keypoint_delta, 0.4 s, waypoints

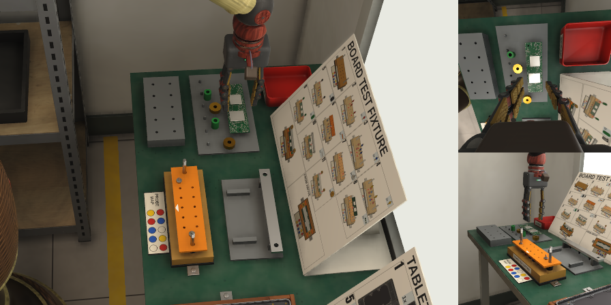R 111 1300 1126, -1 100 -1, 99 2 12, 53. Camera 1386, 5 80 60, 100 -7 0

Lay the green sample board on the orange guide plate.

R500552499507500502498499501
